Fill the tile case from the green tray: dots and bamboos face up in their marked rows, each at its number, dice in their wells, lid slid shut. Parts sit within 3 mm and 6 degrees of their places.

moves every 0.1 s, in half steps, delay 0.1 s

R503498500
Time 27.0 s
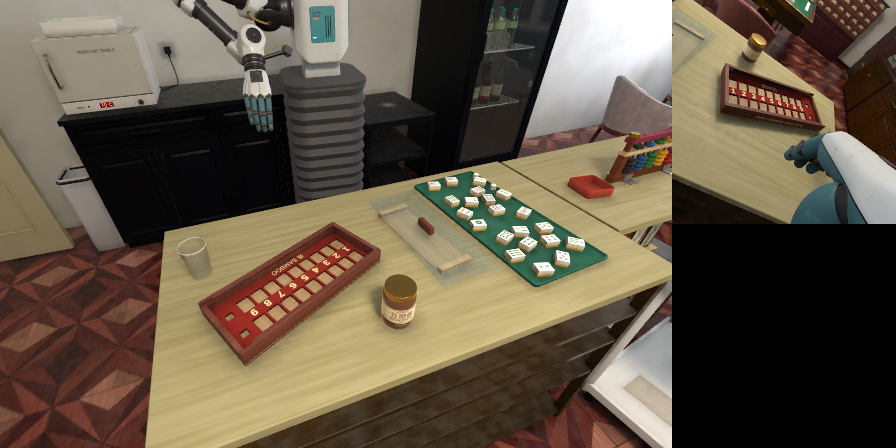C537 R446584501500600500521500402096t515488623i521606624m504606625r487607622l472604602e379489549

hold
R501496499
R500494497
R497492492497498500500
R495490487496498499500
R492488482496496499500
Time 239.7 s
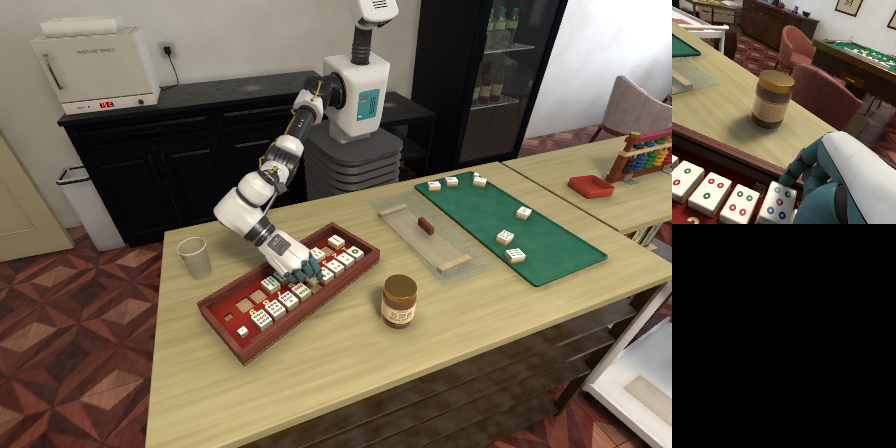C537 R483638392535592518570487430021t515522624i515570625m506545562r490543556l478542551e457609478

hold
hold
R500494503
hold
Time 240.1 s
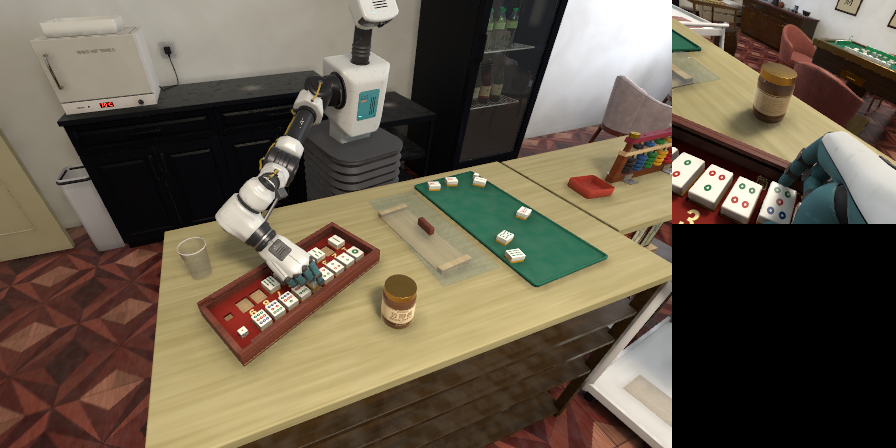C537 R483640393535592518570487430021t515522624i515570625m506545562r490543556l478542551e456610478

hold
hold
R502500507499502504500
R503504508496504507500
R502510507
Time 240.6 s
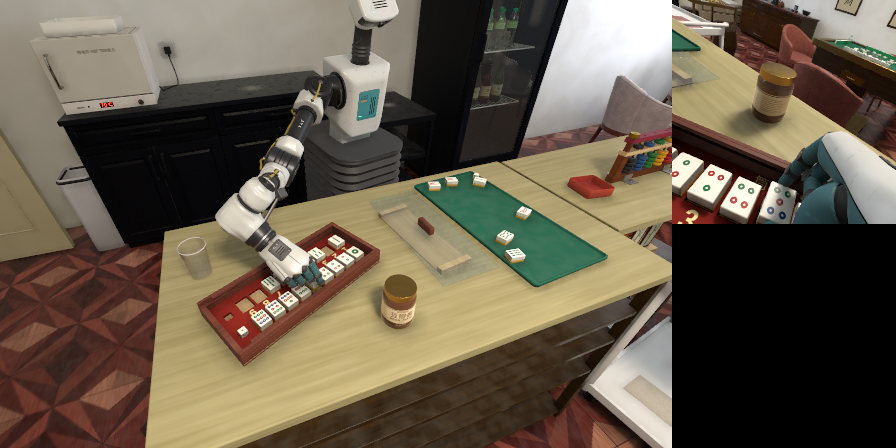C537 R483640392534592518570487430021t515522624i515570625m506545562r490543556l478542551e456610478

R500512506
R502508504
hold
hold
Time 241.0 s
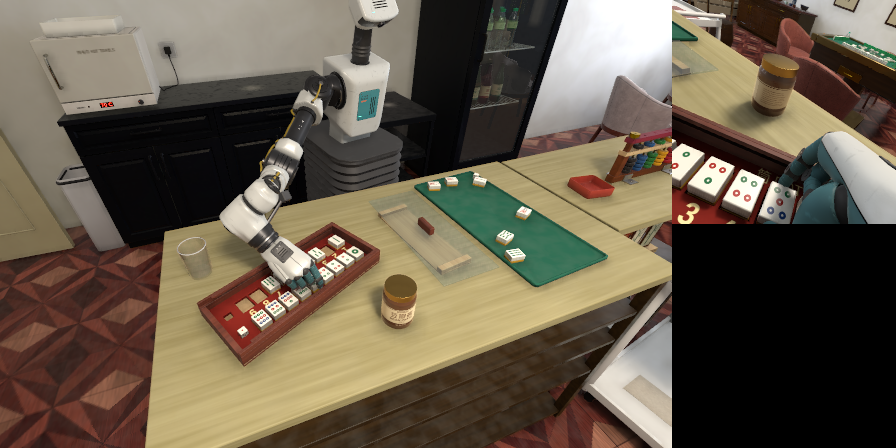C537 R483643393532593516569488429021t515522624i515571625m506545562r490543556l478542551e455613480

R502496504t501507499i501493499
Rt501500500i500499500
R500492506t500498500i500502500
R500488506t500496500i500504500
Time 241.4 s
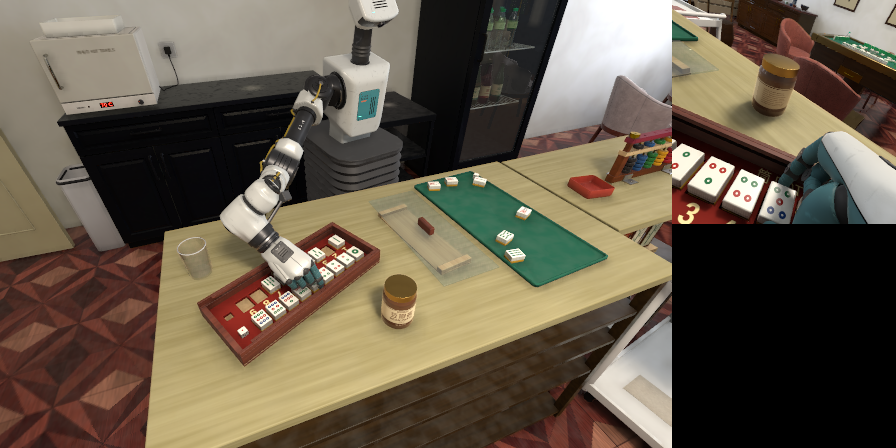C537 R483643393532593516569488429023t515521624i515572626m506545562r490543556l478542551e455613480

R499482504
R500474506i500503500m500500501r500499501l500500501
R503460506499498501500m500499505r500498503l501498503
R512448508497496500500m500499506r500496504l500499503
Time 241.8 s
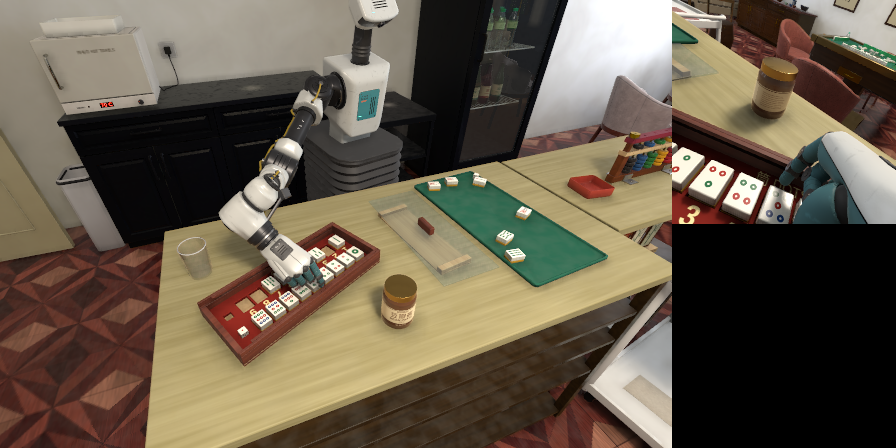C537 R483640393532593516569488429028t515518624i515576626m506545563r490543557l478542552e455612480

R538446515493486502500m500500506r500498506l501498505
R568456527486478503500m500500506l500499503
R595472535479470505500m500500505
R608486539479468505500r500500502l500500502
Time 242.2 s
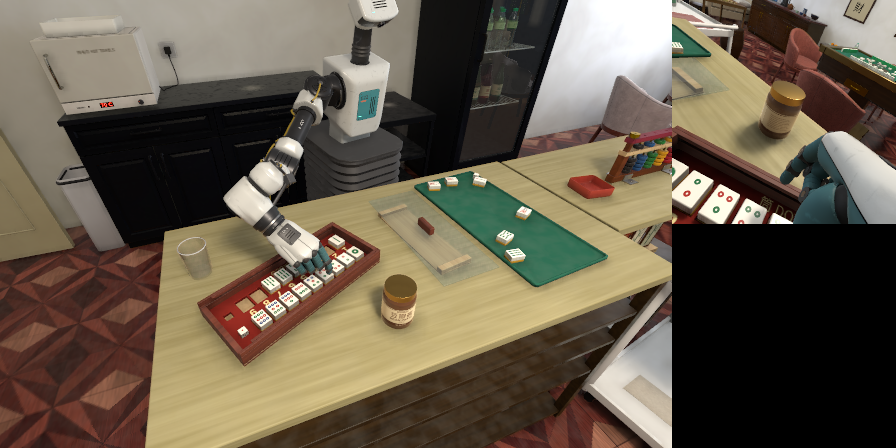C537 R492631396529595513577485438028t515517624i515576626m506544572r490540563l478539556e457614480

R612494540479468505500m500500502r500500502
R611496539479468505500r500500502
R612498540478466504500r500500502l501500501
R611496539479466505500l501500501
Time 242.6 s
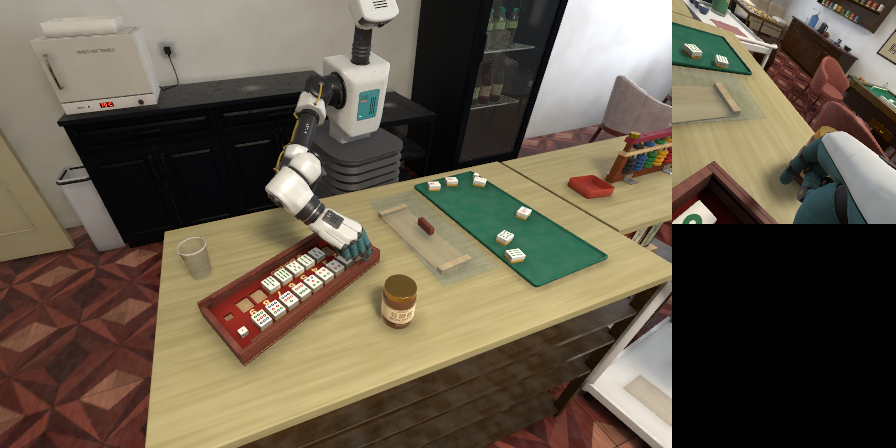C537 R513631403523597504589480459028t515517624i515576626m506544574r490540565l478539558e469621481

R609496540479468505500
R612494540479468505500l500500501
R611496542478468504500
R612496540478468504500
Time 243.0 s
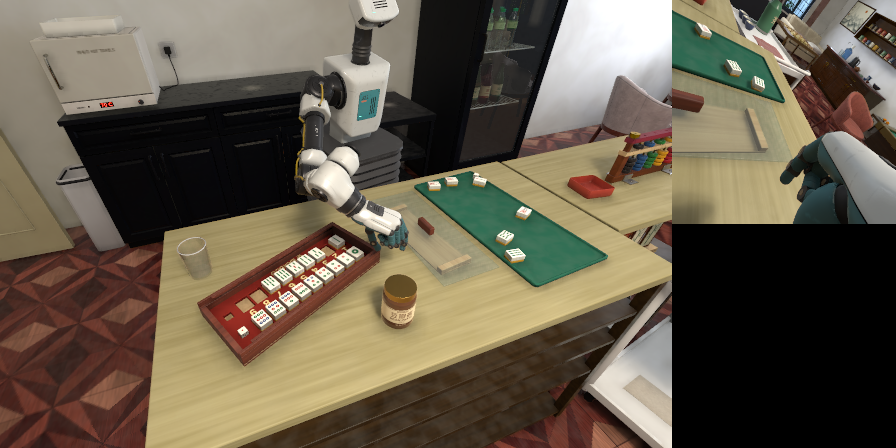C537 R532631409520598496596479480028t515517624i515576626m506544574r490540566l479539559e481624482

R609498540479468505500
R611496539479468505500
R611496542479466505500
R612496540478466504500
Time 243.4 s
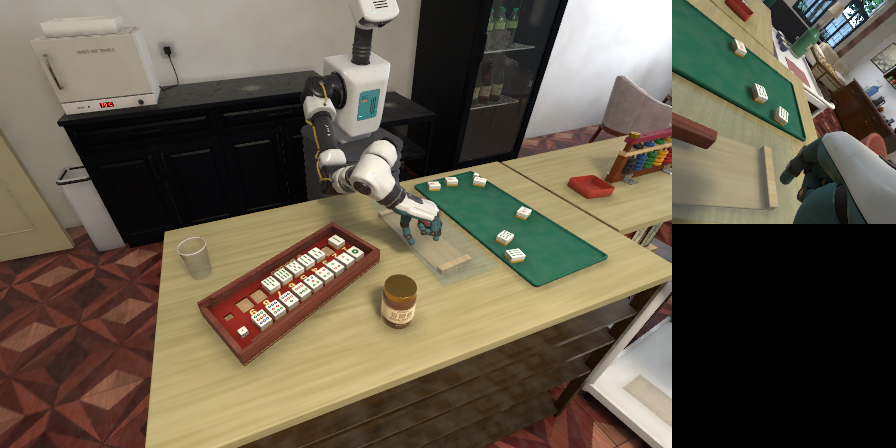C537 R557631417519597485598482508028t515517624i515576626m506544574r490540566l478539560e505625486

R609496540478466504500
R608498539478468507500
R609498540478468507500
R609498540479468505500
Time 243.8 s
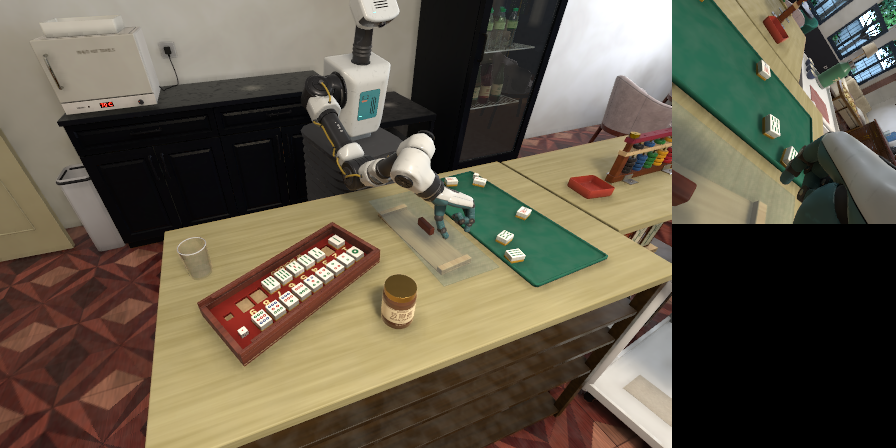C537 R579631424520595475594488532028t515517624i515576626m506544574r490540566l478539560e522620492

R609504540478468504500
R606512538478468504500
R598524535479470505500
R585532531482472505500
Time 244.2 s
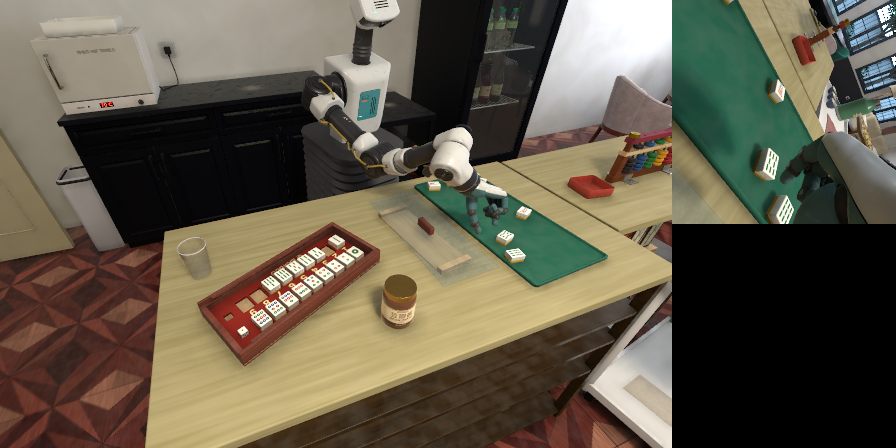C537 R600633431524591466584498553028t515517624i515576626m506544574r490540566l478539560e535612497

R563530525487480502500
R548524519492488500500
R525512512494496500500
hold
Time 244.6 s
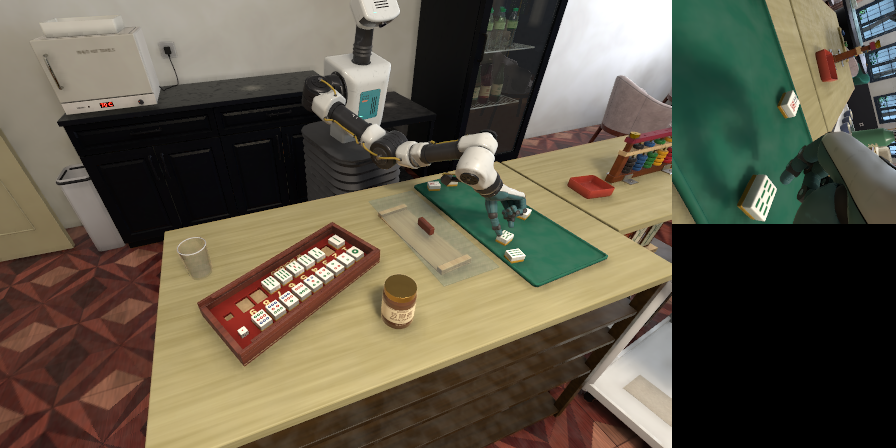C537 R613639435526589462577504563028t515517624i515576626m506544574r490540566l478539560e539607500

hold
hold
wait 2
R499498501
R499498499
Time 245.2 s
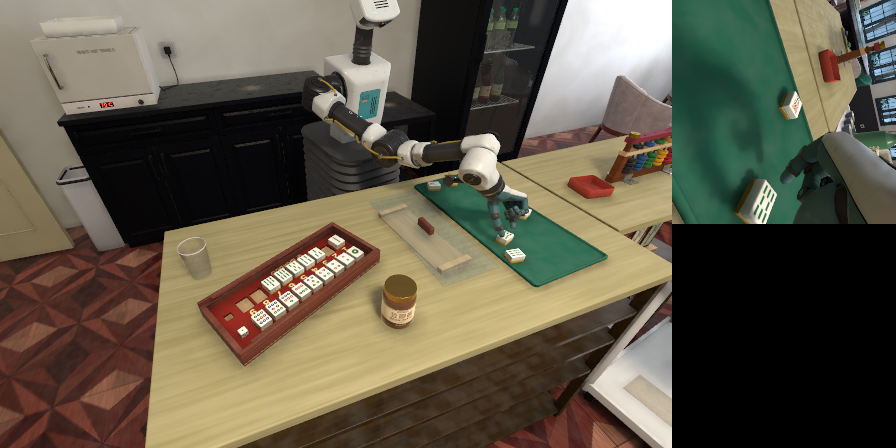C537 R613639435526588461577505563028t515517624i515576626m506544574r490540566l478539560e539608500

hold
hold
hold
R500508506t500498500i500502500
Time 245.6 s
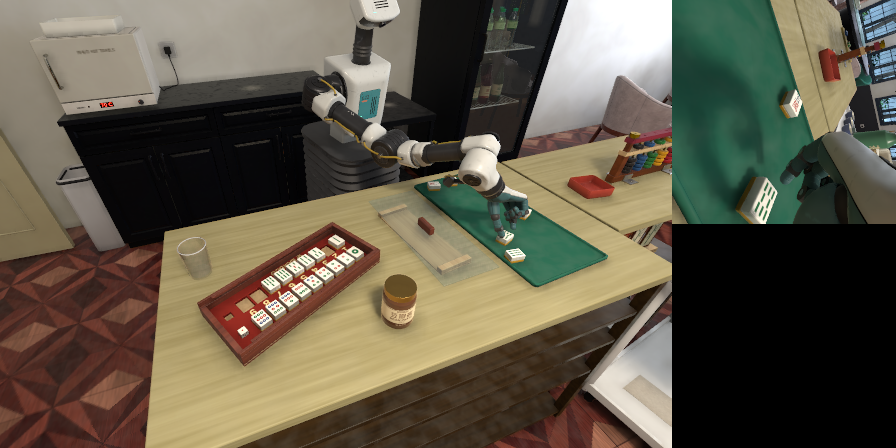C537 R613639435526588461577505563028t515517624i515576626m506544574r490540566l478539560e539607499

R500518506500498500500
R500522506
R500516503
R499508504
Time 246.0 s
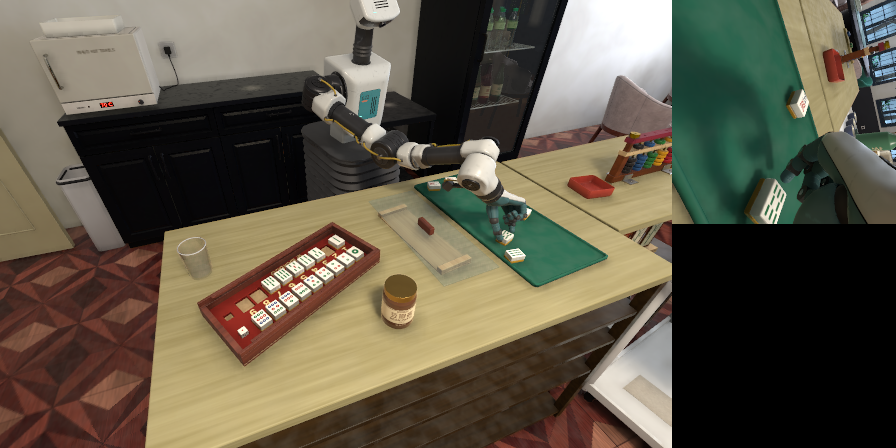C537 R613643435527588462577504564030t515516624i515578626m506544574r490540566l478539560e539608500

hold
hold
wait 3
R502496504
hold
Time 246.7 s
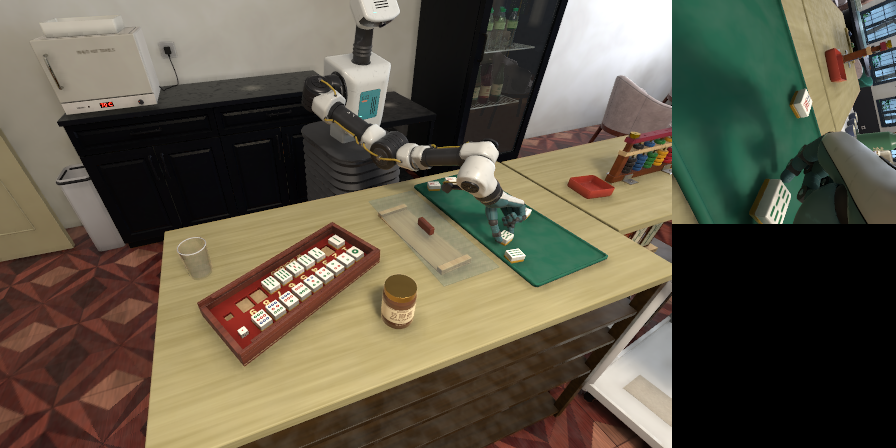C537 R613644435527588462577504564031t515516624i515578626m506544574r490540566l478539560e539609500

hold
hold
R500498503t500505500i500495500
hold
Rt500505500i500495500
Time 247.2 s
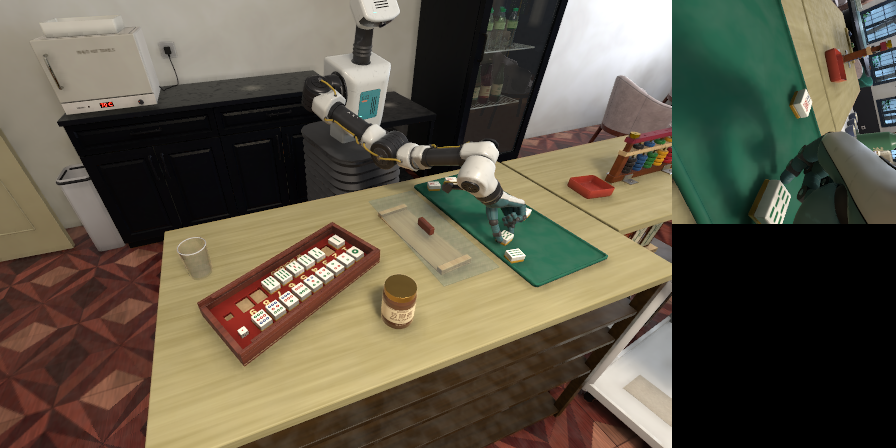C537 R613644435527588462577504564027t515518624i515576626m506544574r490540566l478539560e539609500

R500494503t500504500i500494500
R500492503i500494500
R499486504t500501500i500497499
R497470503500502500500t500507499i501493498m500500498r500500498l501500499
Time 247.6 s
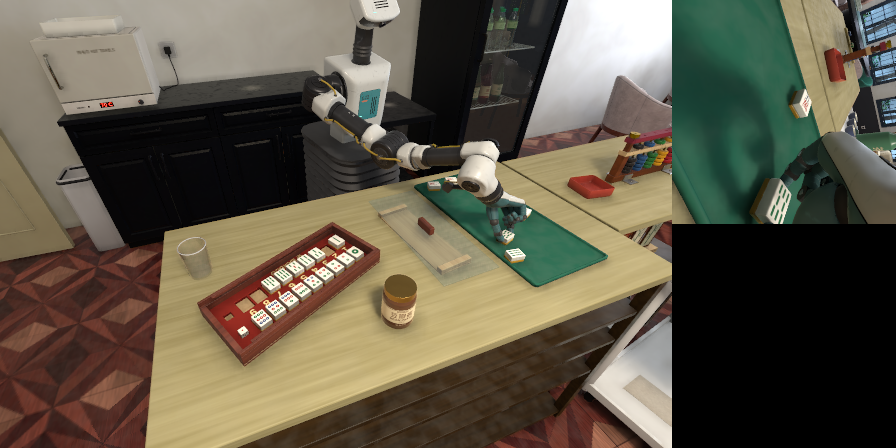C537 R613643435527588462577504564023t515520624i515571626m506544574r490540566l478539560e539609500

R493450502500504500500t501513497i502488497m500500497r500500497l501500497
R474432496500512500500t501515497i502487497m500500497r500500497
R448430488500520500500t501515497i501486497m500500497r500500497l501500497
R418444480500526500500m500500497r500500497
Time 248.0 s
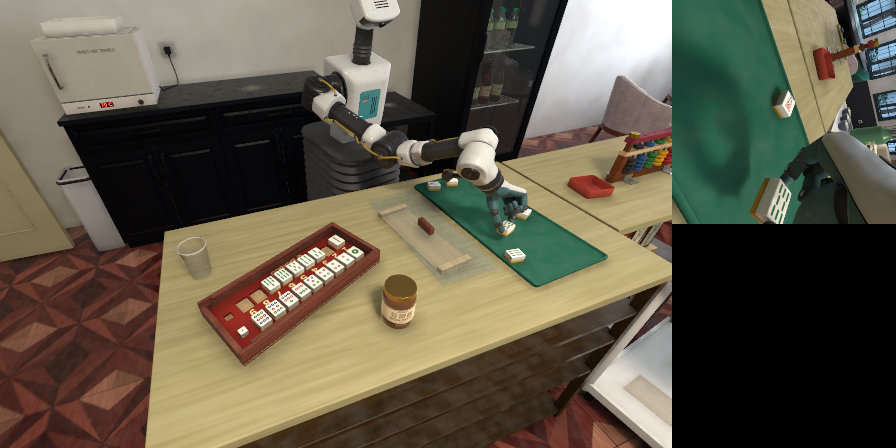C537 R608632434524588460581504558021t515522624i516571625m506544571r490540563l479539557e538610500

R401460472500526500500m500500497r500500497l500500498
R392472470500528503500m500500497r500500497l500500498
R388476468500528503500
R390480470500528503500m500500497r500501497l500501498
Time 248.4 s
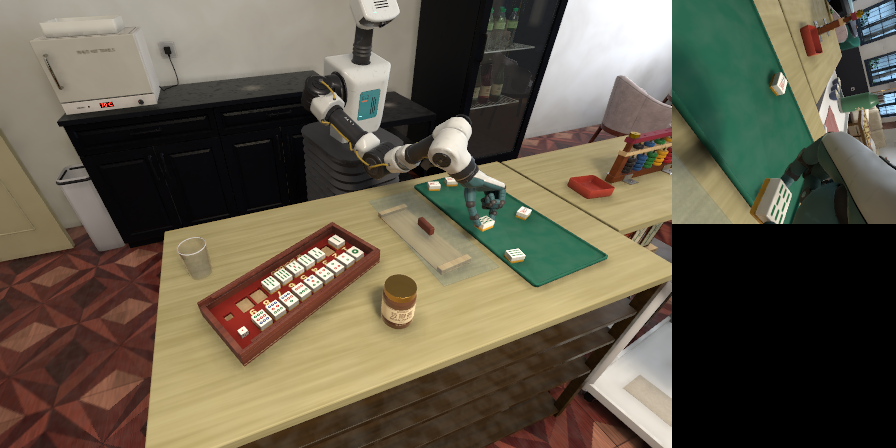C537 R590626428517588456590505544021t515522624i515570625m507544567r490540560l479540554e533617499

R388480468501528501500
R391480468501528501500m500500497l500501498
R391482468499530501500
R390486470499530501500m500501498r500501499l500501499
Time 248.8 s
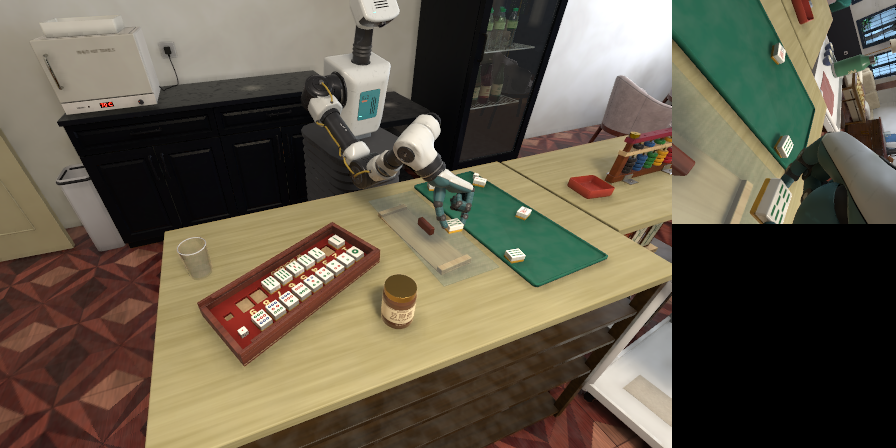C537 R565623420507589454597505523021t515522624i515570625m507544564r490540557l478541552e519625493

R390488470500528503500
R388490468501528501500
R389492467500528500500r499502499
R391496468500528500500
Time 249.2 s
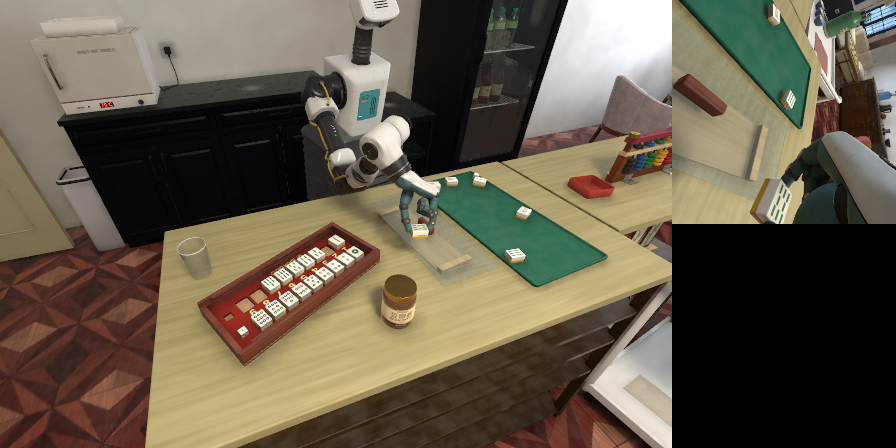C537 R545621415498589454600505506021t515522624i515570625m507545563r490541556l478542551e507627489

R389496467500528503500
R391496468500528503500
R389498467499528501500
R388500468499528501500
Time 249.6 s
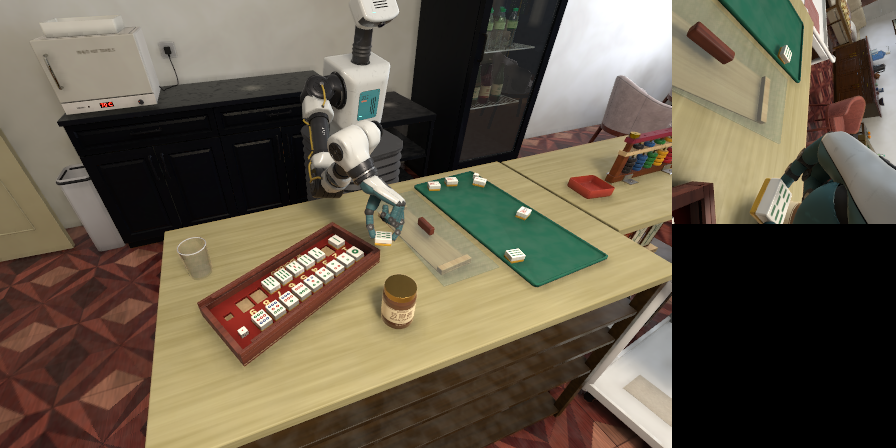C537 R523621408489589455599506487021t515522624i515570625m507545563r490543556l478542551e490629485

R388502468499530501500
R391506468500528500500
R391510468500528500500
R388512468500528503500
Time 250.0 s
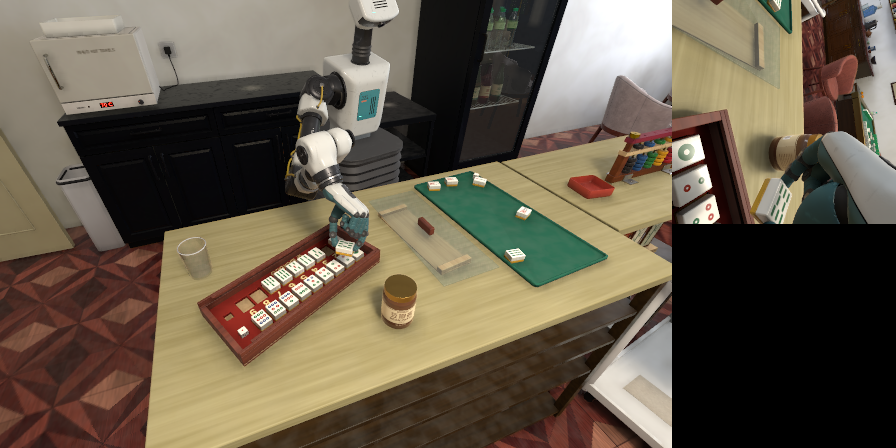C537 R500623401480589458595506468021t515522624i515570625m507545563r490543556l478542551e471627484

R388512468500528503500
R391514468499528501500
R392514467499528501500
R391516468499528501500
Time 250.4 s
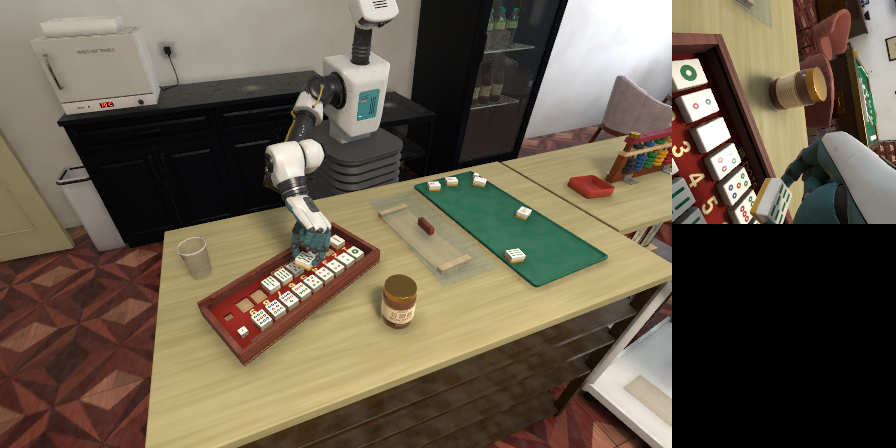C537 R475627393470588464585508448021t515522624i515570625m507545563r490543556l478542551e452622486

R394520468499528501500
R405534473499528501500
R424544477500524500500
R451550488500518500500
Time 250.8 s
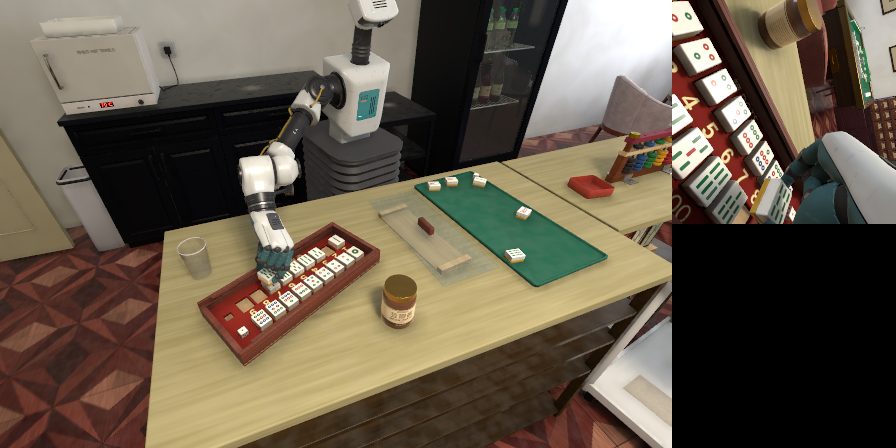C537 R455634387464588470574508433021t515522624i515570625m507545563r490543556l478542551e445619488

R477544495499510501500
R493526502
R500508503499502501500
hold
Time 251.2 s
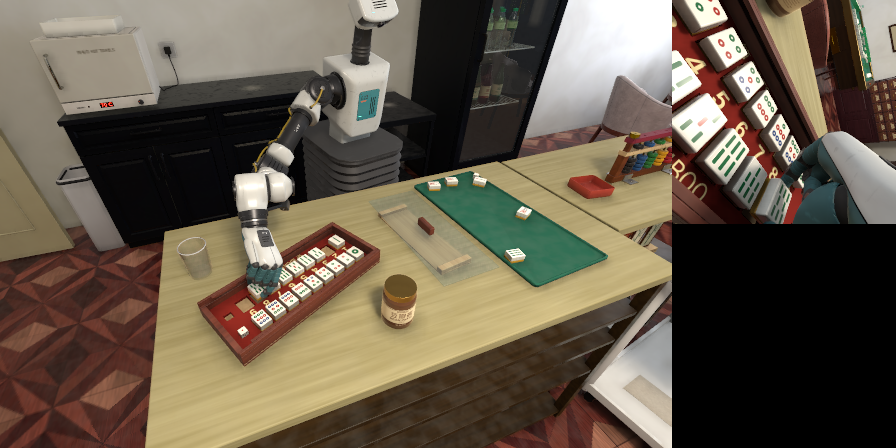C537 R452641386462588472571508430021t515522624i515570625m507545563r490543556l478542551e445621490

hold
hold
R499498501503500500500
R500502500504500498500
R500508500
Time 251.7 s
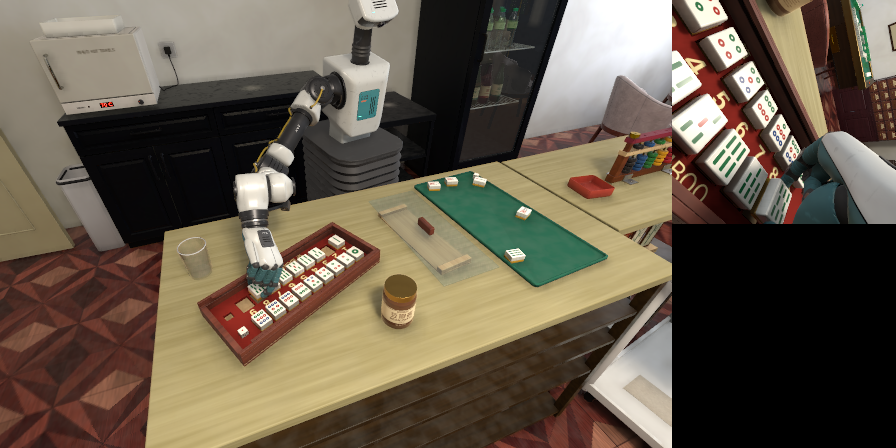C537 R452641386462589473570509430021t515522624i515570625m507545563r490543556l478542551e446621489

R500512503
R500508503
hold
hold
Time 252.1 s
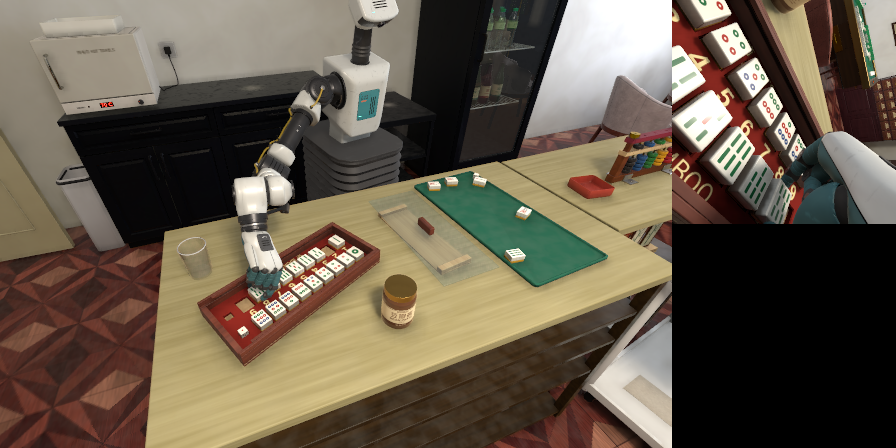C537 R452643386463589474571509430021t515521624i515570625m507545563r490543556l478542551e446622489

R502496504
hold
hold
R500494503t500507499i501493499
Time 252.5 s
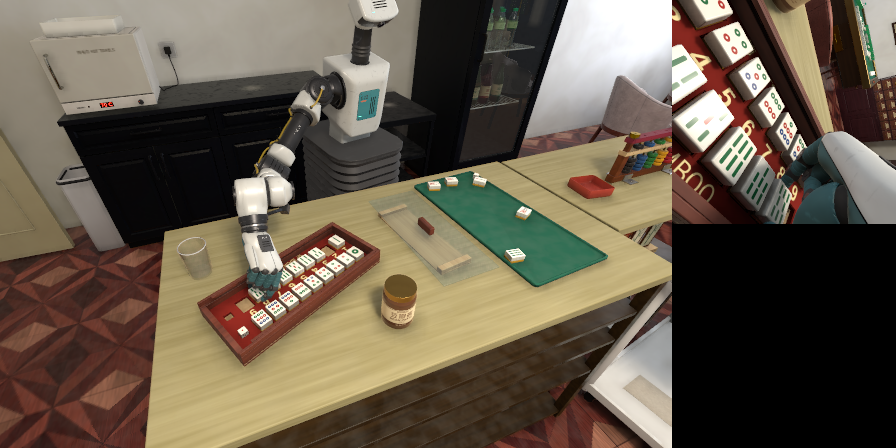C537 R452643386463589474571509430021t515521624i515570625m507545563r490543556l478542551e446622489

R501494501t500499500i500499500
R501490501t500498500i500502500
R503488503t500496500i500504500
R501482501i500504500
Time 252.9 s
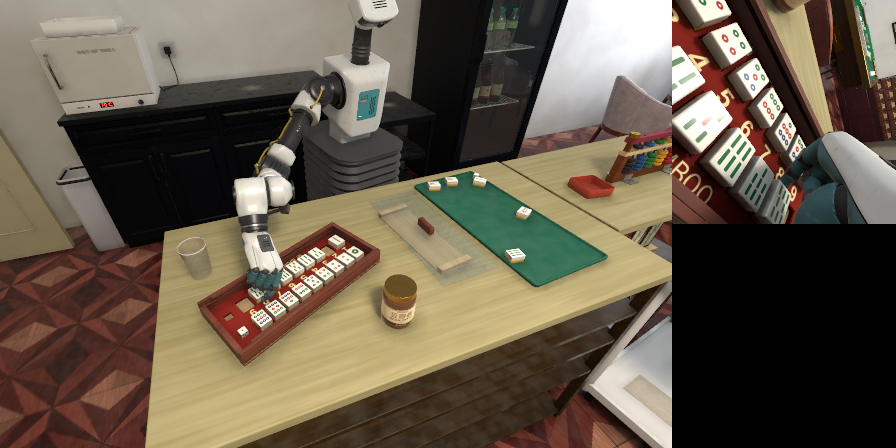C537 R452643386463589474571509430025t515519624i515572625m507545563r490543556l478542551e446622489

R501474501
R503460503i500502500m500499503r500499502l500499502
R512446505500498500500m500499506r500499504l501498503
R540446512500494500500m500500506r501497505l501498505
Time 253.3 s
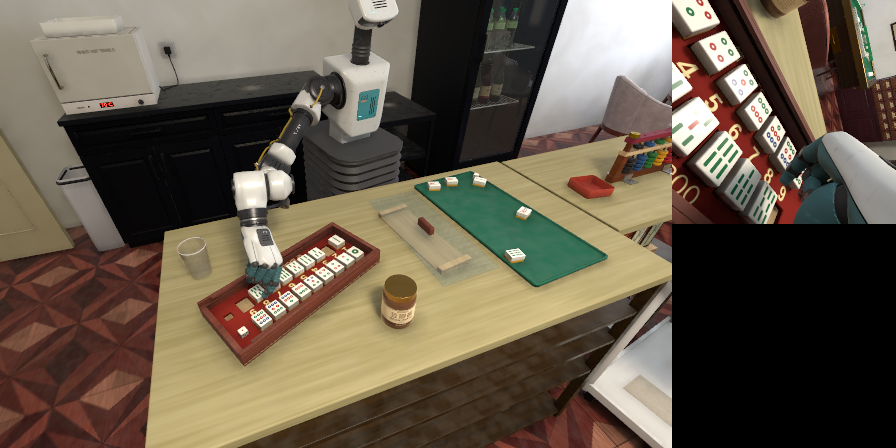C537 R453638385463589474571509430029t515517624i515576626m507544564r490542557l478541552e447620488

R573454518500488500500t500501500m500500506r500499506
R603472524500486500500m500500505
R613484525499484499500m500499504r500501503l500500502
R617496526499484499500m500500503r500500502
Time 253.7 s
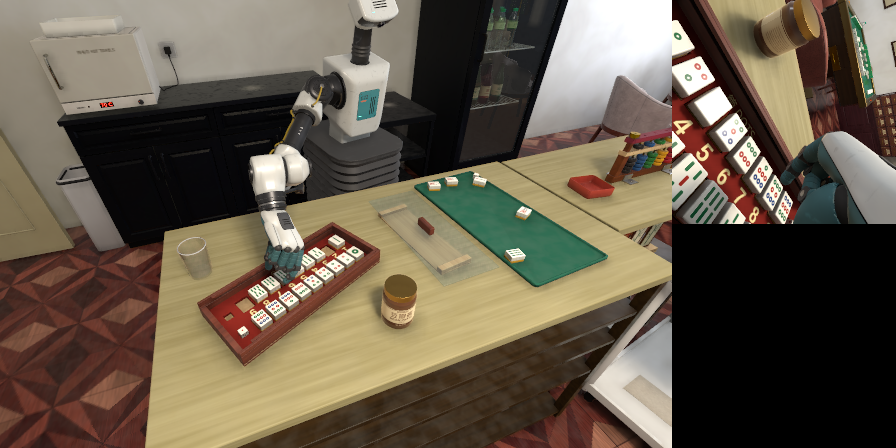C537 R468630388465589471576508435028t515517624i515576626m507544572r490541564l479539557e453621485

R616496527499484499500r500500502l500500502
R619496527500484500500
R617496526500484500500
R617496526499484499500l501500501
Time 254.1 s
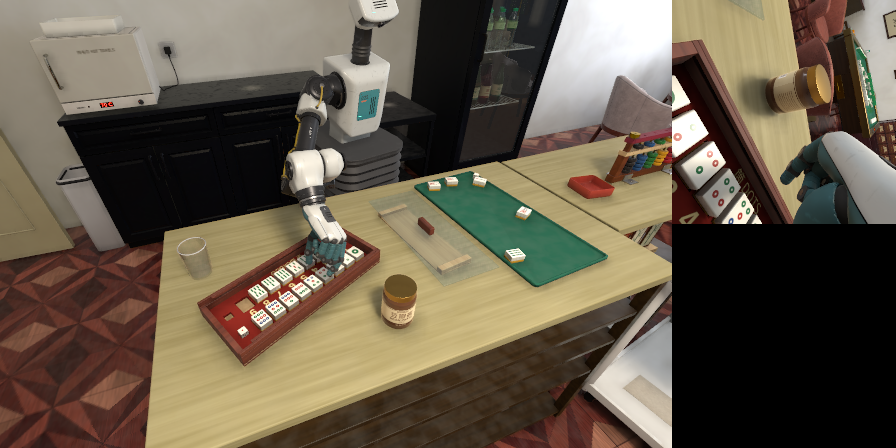C537 R491630393469589466583508444028t515517624i515576626m507544574r490541566l478539559e468627485

R616496524499484499500
R617496526500484500500
R617496526500484500500
R617496526499484499500
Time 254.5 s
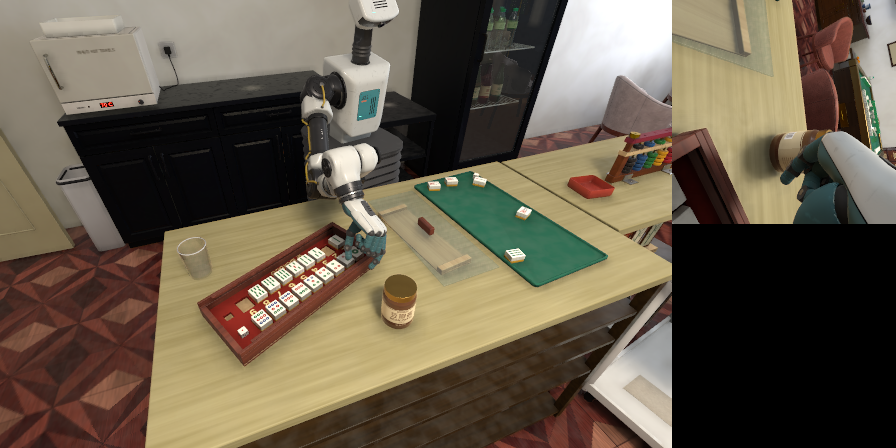C537 R517630398474589462589507455028t515517624i515576626m507544574r490541566l479539560e492630486

R617496526499484499500
R617496526499484499500
R619496527499484499500
R614496526499484499500
